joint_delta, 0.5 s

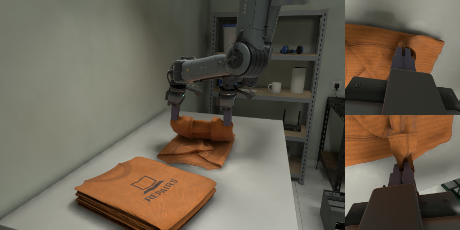R joints 10 6 -95 88 59 -100 26, 158 20 138, 4 -24 -97, 15 -96 25, 7. L joints -4 8 -26 92 -27 -66 63, 383 54 139, 20 -21 -96, 15 -96 24, 4. Torso joints 703. Base. Camera -140 1083 459, 44 -86 -26, -89 -46 1

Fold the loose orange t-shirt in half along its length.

R475428518389475528512501 L479505566477443560485502
